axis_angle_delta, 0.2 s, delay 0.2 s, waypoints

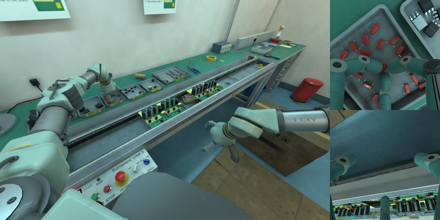R 473 -24 127, 32 22 -92, -13 97 19, 100, tips 0 -58 147, 50 29 147, -50 29 147. L 609 638 86, 30 14 -94, 78 -60 16, 11, tips 0 13 132, 12 -6 132, -12 -7 132. Base. Head 22 42. Camera 87 57 602, 69 27 -67, 38 -93 2

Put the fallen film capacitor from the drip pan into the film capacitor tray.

right position: 0.0 0.0 0.0; rotation: -0.58 0.65 0.49 0.5; gripper: 10.1; thumb: 0.0 0.0 0.0; index: 0.0 -0.1 0.0; middle: 0.0 0.0 0.0
left position: 0.0 0.0 -0.6; rotation: 0.74 -0.61 -0.29 0.1; gripper: 0.0; thumb: 0.0 -0.2 -0.1; index: -0.3 0.2 -0.2; middle: 0.3 0.0 -0.2
base: 0.0 0.0 0.0
head: -0.1 0.0
